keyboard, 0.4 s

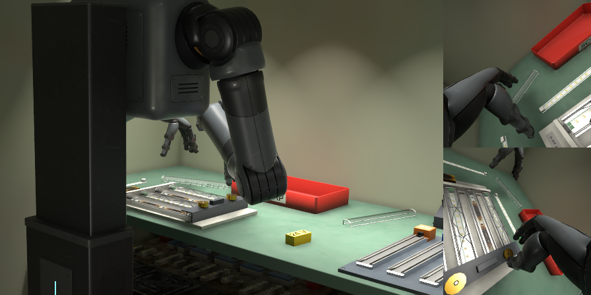R 31 368 1716, -1 100 0, 9 0 100, 40, tips 17 18 123, 26 75 124, 6 75 124, -13 40 67. L -124 345 1995, 1 100 0, -72 1 -69, 96, tips 17 13 122, 29 -106 123, 6 -107 125, -18 -107 121. Base. Camera 1331, 0 16 99, 100 -2 0

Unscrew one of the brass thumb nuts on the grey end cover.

R> d2 f26 s2
